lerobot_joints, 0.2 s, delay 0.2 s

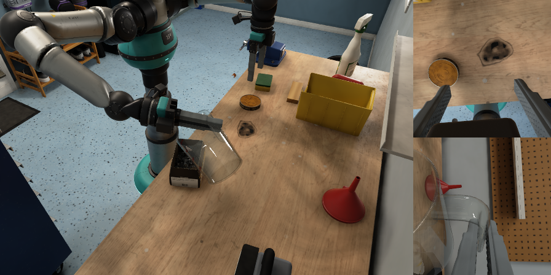R joints 19 111 -46 113 -111 -24 -52, 458 -367 269, 92 36 -16, 22 -13 97, 9. L joints 97 14 -79 82 -85 103 -110, 425 -13 223, 0 0 -100, 0 -100 0, 80. Torso joints 288. Camera 678 -844 714, -34 65 -68, 89 46 1
{"right_j1.pos": 19.3, "right_j2.pos": 110.7, "right_j3.pos": -45.8, "right_j4.pos": 113.3, "right_j5.pos": -111.1, "right_j6.pos": -23.9, "right_j7.pos": -51.9, "right_grip.pos": 12, "left_j1.pos": 96.7, "left_j2.pos": 14.0, "left_j3.pos": -79.5, "left_j4.pos": 82.4, "left_j5.pos": -85.1, "left_j6.pos": 102.8, "left_j7.pos": -110.4, "left_grip.pos": 100, "t1.pos": 288.1}

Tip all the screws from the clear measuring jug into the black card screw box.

{"right_j1.pos": 24.6, "right_j2.pos": 111.4, "right_j3.pos": -48.2, "right_j4.pos": 120.5, "right_j5.pos": -62.7, "right_j6.pos": -17.3, "right_j7.pos": -93.2, "right_grip.pos": 0, "left_j1.pos": 96.6, "left_j2.pos": 14.1, "left_j3.pos": -79.5, "left_j4.pos": 82.5, "left_j5.pos": -85.1, "left_j6.pos": 102.8, "left_j7.pos": -110.4, "left_grip.pos": 100, "t1.pos": 288.8}
